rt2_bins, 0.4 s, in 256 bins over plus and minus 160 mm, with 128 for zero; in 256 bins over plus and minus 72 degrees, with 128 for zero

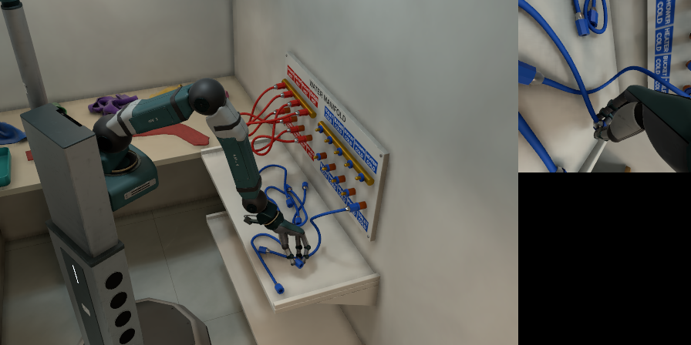R 329 -497 835, -28 -52 -81, 95 -29 -14, 15, tips 10 32 126, 23 61 128, 3 64 129. Base. Camera -600 -1247 2046, 58 56 -59, 70 -72 0

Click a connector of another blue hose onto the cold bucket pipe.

0 163 154 154 126 152 166 254 128 128 128 128 128 128 128 128 128 128 128 128
